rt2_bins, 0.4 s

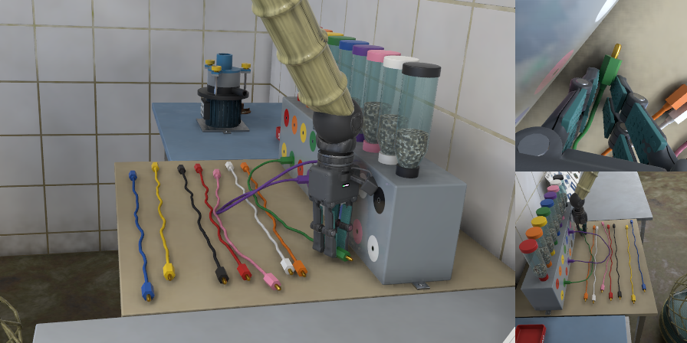R 814 -413 25, 2 -5 -100, -94 -34 0, 18. Base. Camera 327 -1335 503, 32 89 -32, 94 -32 5

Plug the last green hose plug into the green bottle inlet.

0 83 138 160 128 127 141 237 128 128 128
